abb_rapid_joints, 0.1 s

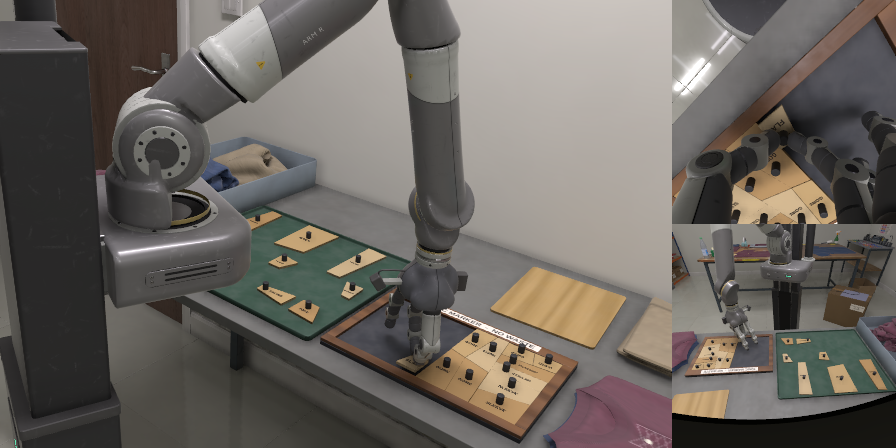R joints 17 43 6 122 -16 17 -73, 482 -87 50, 1 1 -100, 39 92 2, 7, tips 0 -17 176, 30 94 176, 0 14 178, -30 94 176. Torso joints 857. Base. Camera -195 -849 713, 49 77 -40, 86 -51 8
MoveAbsJ [17.4,43.4,5.7,122.3,-16.2,16.9,-73.3], vmax, fine, tool0;
g_MoveTo 7.0;
Set_thumb [0.0,-16.6,175.6];
Set_index [30.3,94.2,176.2];
Set_middle [0.0,13.6,178.1];
Set_ring [-30.3,94.0,176.0];
Set_torso [856.7];
Set_base [0.0,0.0,0.0];

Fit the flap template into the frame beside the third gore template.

MoveAbsJ [17.3,44.0,5.5,122.1,-16.2,16.4,-73.1], vmax, fine, tool0;
g_MoveTo 0.0;
Set_thumb [0.0,-5.3,171.1];
Set_index [30.3,94.9,175.9];
Set_middle [0.0,-5.9,169.7];
Set_ring [-30.3,94.1,175.9];
